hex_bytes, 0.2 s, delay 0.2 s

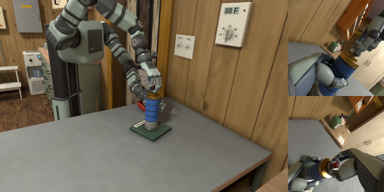R 50 271 761, 0 100 0, 55 1 -83, 20, tips 12 23 104, 19 56 105, 4 55 104, -8 34 51. L 53 345 764, -19 3 -98, -98 1 19, 52, tips 13 -7 105, 17 -71 105, 4 -71 105, -10 -70 102. Base. Camera 470, 2 37 93, 100 -4 0

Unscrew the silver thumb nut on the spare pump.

7F98007FF7FA80B39BED67EE7A182F80683481480782D8158008077F08008048098008008008A280B814800800800800800800800800800800800800800
